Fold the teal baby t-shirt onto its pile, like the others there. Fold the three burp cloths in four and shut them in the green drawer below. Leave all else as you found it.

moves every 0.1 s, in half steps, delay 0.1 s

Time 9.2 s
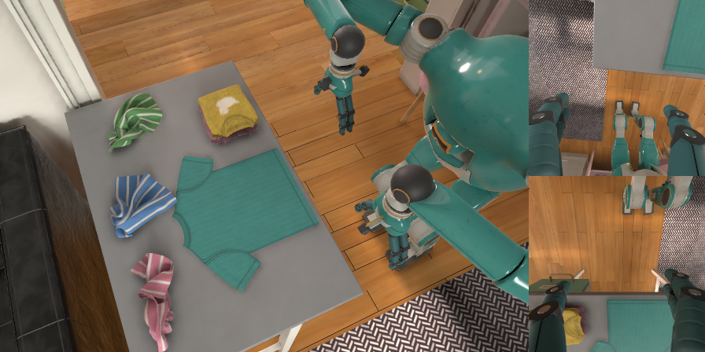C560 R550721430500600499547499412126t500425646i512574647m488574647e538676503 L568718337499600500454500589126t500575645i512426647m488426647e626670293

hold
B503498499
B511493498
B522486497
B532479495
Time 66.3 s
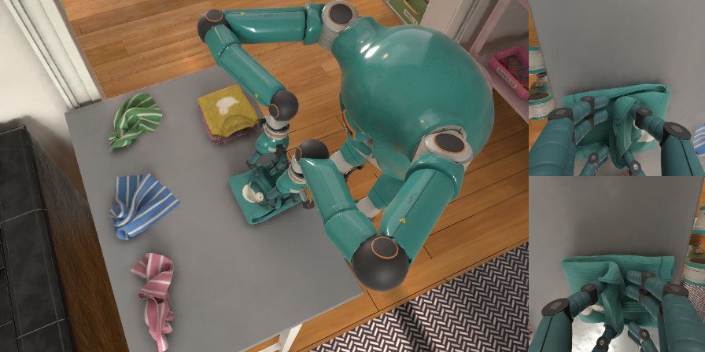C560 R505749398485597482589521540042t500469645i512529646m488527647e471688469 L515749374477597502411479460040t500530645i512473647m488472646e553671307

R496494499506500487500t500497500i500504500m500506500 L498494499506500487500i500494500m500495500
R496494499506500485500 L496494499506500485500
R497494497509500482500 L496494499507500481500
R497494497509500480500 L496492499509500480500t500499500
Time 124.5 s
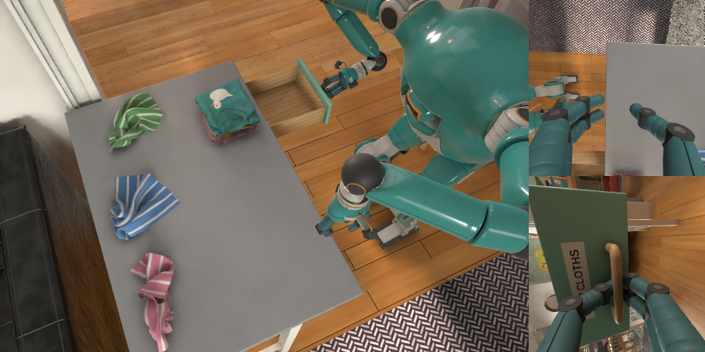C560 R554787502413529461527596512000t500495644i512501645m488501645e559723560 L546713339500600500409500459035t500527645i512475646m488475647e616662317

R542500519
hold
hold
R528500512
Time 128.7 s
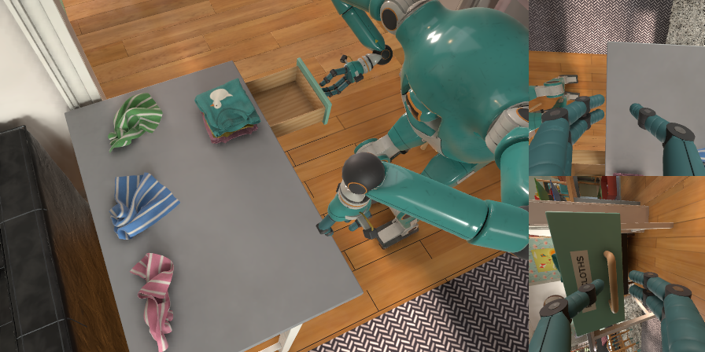C560 R558785511414533461530595514033t500474646i512525646m488525647e562717565 L547712340500600500409500459035t500527645i512475646m488475647e616662317

R461476579502500494500
R458474582502500492500
R454472581504500491500
R447468577505500489500
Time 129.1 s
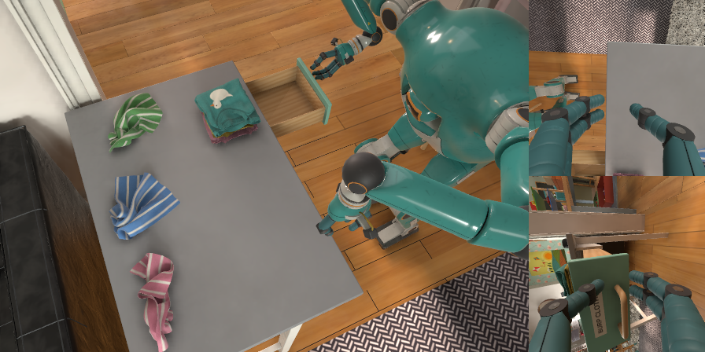C560 R549780528416538462535592516033t500474646i512525646m488525647e559696566 L547712340500600500409500459035t500527645i512475646m488475647e616662317

R434464571507500487500
R423460563508502486500
R426458538508502486500
R430456513506500485500
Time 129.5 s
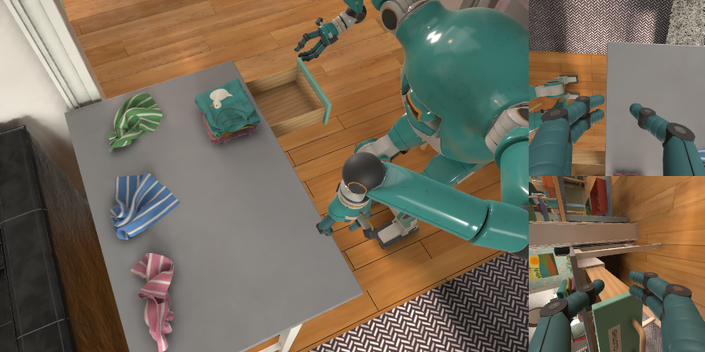C560 R534772541420548464544588520033t500474646i512525646m488525647e559673562 L547712340500600500409500459035t500527645i512475646m488475647e616662317

R428454489509500482500
R420454475509500480500e531402467
R412452464510500478500
R411452460510500478500
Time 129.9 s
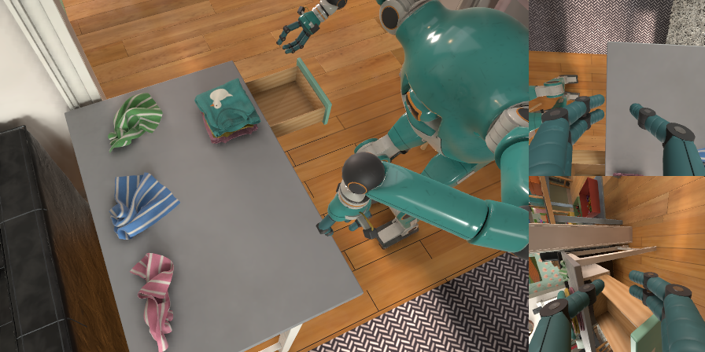C560 R515761535429563468557578526033t500474646i512525646m488525647e565652555 L547712340500600500409500459035t500527645i512475646m488475647e616662317

R418452460510500478500
R423452463510502478500
R438454469506508477500
R452454471502514478500
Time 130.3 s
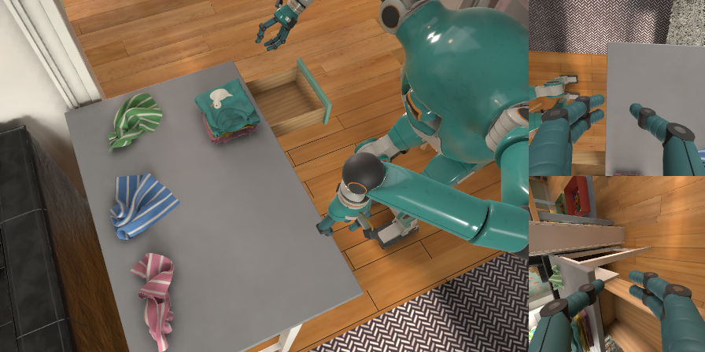C560 R501752528439574473569567528033t500474646i512525646m488525647e570642549 L547712340500600500409500459035t500527645i512475646m488475647e616662317

R460454471497520479500
R467454467495524478500
R473452462495526478500
R478454457495526478500
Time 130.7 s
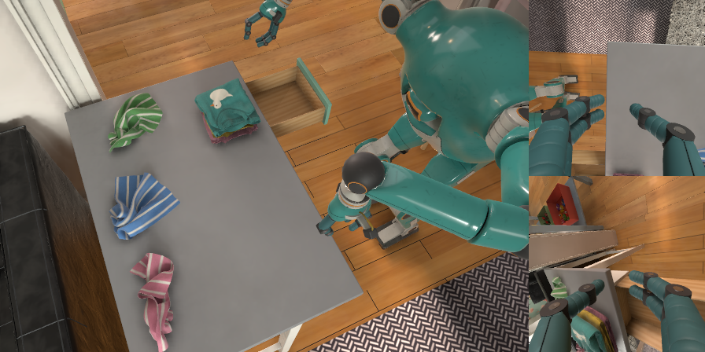C560 R494742521448583480582555514033t500474646i512525646m488525647e571637545 L547712340500600500409500459035t500527645i512475646m488475647e616662317

R483452454495526480500
R486454453495524480500e498484477
R489456449494524478500e494496490
R490460450494526478500e489506501
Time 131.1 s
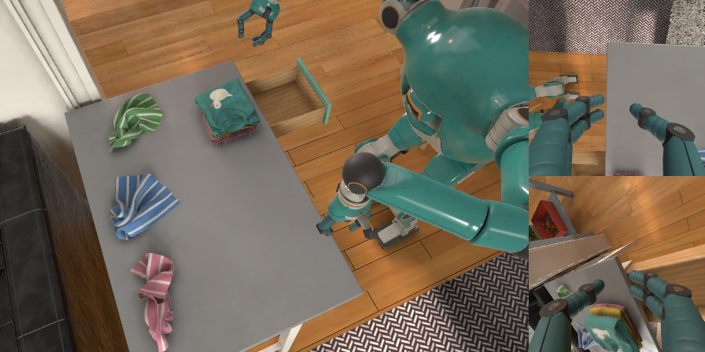C560 R491733511458590486591541495033t500474646i512525646m488525647e570633539 L547712340500600500409500459035t500527645i512475646m488475647e616662317

R492462450494526478500e484512506
R494464451495524480500e479520511
R496466451495524480500e473522507
R496470453495526480500e467520500
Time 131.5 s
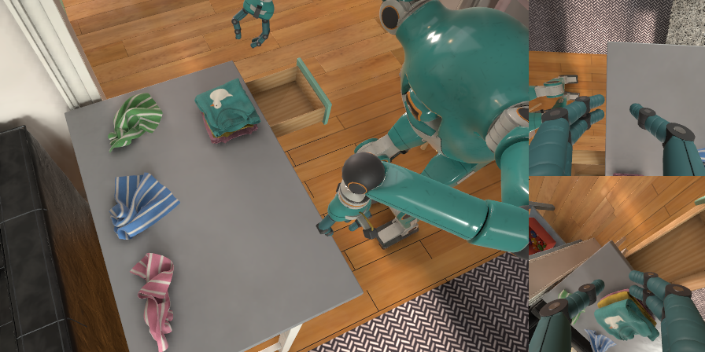C560 R491724499472595489594524474033t500474646i512525646m488525647e566636540 L547712340500600500409500459035t500527645i512475646m488475647e616662317

R496474453496528482500e468514489
R498476454497530487500e470506480
R500476454499532489500e474500472
R500476454499532489500e476496467
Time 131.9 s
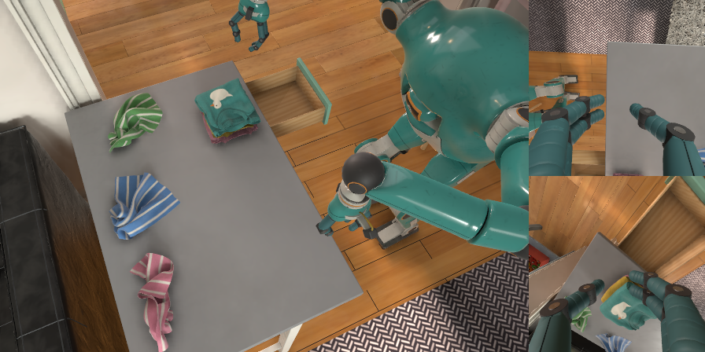C560 R491719489480598494587515453033t500474646i512525646m488525647e560638536 L547712340500600500409500459035t500527645i512475646m488475647e616662317

R500478452499532489500e477496463
R500480452499532489500e479496461
R503480451499532489500e479496461
R505482450499532489500e480496459
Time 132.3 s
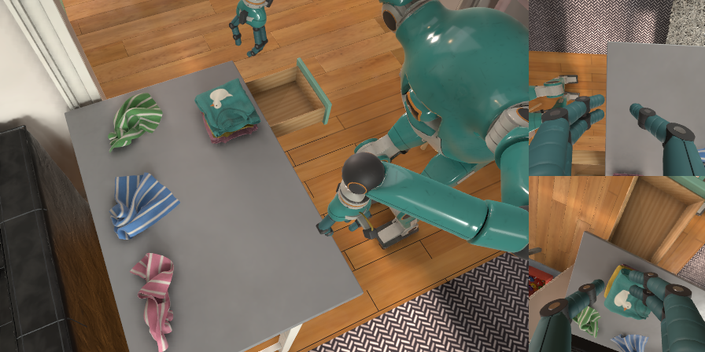C560 R491715480486599497576508436033t500474646i512525646m488525647e555637528 L547712340500600500409500459035t500527645i512475646m488475647e616662317

R507484450500532492500e482498460
R507486450500532492500e478506467
R507486450499532489500e473516476
R509488451499530489500e470520480
